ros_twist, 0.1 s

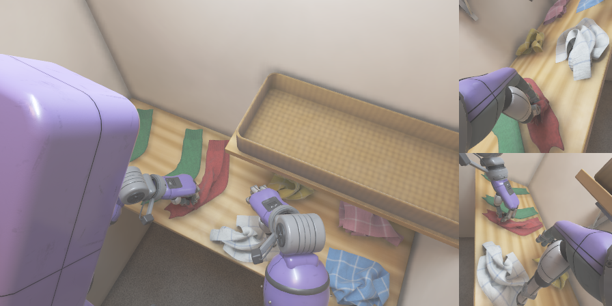R 380 -131 963, 0 0 -100, 65 76 0, 96, tips 15 -12 123, 21 106 124, 4 107 125, -13 107 122. L 379 95 832, 0 0 -100, -79 61 0, 0, tips 16 -46 121, 21 -58 126, 4 -55 124, -12 -51 122. Base. Camera 132 -212 1748, 42 26 -87, 44 -90 -5

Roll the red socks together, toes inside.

right_twist: {linear: {x: 0.000, y: 0.000, z: 0.000}, angular: {x: 0.00, y: 0.00, z: 0.00}}
right_gripper: {position: 0.096}
right_thumb: {thumb_x: 0.000, thumb_y: 0.000, thumb_z: 0.000}
right_index: {index_x: 0.000, index_y: 0.000, index_z: 0.000}
right_middle: {middle_x: 0.000, middle_y: 0.000, middle_z: 0.000}
right_ring: {ring_x: 0.000, ring_y: 0.000, ring_z: 0.000}
left_twist: {linear: {x: -0.011, y: 0.025, z: -0.013}, angular: {x: 0.01, y: 0.00, z: -0.07}}
left_gripper: {position: 0.000}
left_thumb: {thumb_x: 0.000, thumb_y: 0.000, thumb_z: 0.000}
left_index: {index_x: 0.000, index_y: 0.000, index_z: 0.000}
left_middle: {middle_x: 0.000, middle_y: 0.000, middle_z: 0.000}
left_ring: {ring_x: 0.000, ring_y: 0.000, ring_z: 0.000}
cmd_vel: {linear: {x: 0.000, y: 0.000}, angular: {z: 0.00}}
